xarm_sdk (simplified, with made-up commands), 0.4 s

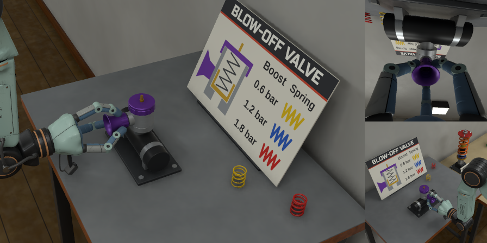R 554 11 113, 100 -9 0, 8 91 41, 26, tips 0 -22 146, 18 10 146, -17 10 145. Base. Camera 154 -800 857, 45 63 -63, 83 -55 5
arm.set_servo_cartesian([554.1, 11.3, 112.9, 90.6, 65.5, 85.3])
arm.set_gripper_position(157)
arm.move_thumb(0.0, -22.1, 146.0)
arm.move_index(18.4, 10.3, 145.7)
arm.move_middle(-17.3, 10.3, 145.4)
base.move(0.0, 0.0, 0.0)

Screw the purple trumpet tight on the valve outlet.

arm.set_servo_cartesian([554.9, 11.8, 112.9, 90.2, 13.6, 84.9])
arm.set_gripper_position(61)
arm.move_thumb(0.0, 1.3, 133.8)
arm.move_index(-10.2, -5.7, 126.5)
arm.move_middle(10.6, -6.1, 126.2)
